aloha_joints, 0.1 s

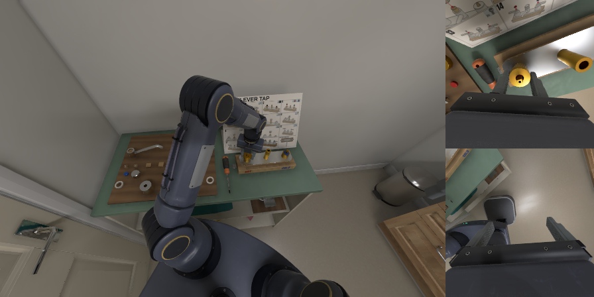R joints 28 -6 23 82 -18 101 -9, 331 -351 1286, 0 0 -100, 0 -100 0, 110. L joints -25 46 -19 92 -8 48 22, 505 116 949, 0 0 -100, 10 -100 0, 42. Torso joints 577. Base. Head 25 52. Camera 40 31 1584, 56 27 -78, 43 -90 0
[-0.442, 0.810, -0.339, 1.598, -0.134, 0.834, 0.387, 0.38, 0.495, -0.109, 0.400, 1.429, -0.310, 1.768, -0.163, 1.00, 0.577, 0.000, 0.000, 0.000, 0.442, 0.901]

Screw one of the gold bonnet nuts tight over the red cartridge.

[-0.358, 0.798, -0.218, 1.596, -0.250, 0.846, -0.002, 0.29, 0.494, -0.108, 0.400, 1.428, -0.311, 1.769, -0.163, 1.00, 0.576, 0.000, 0.000, 0.000, 0.442, 0.901]
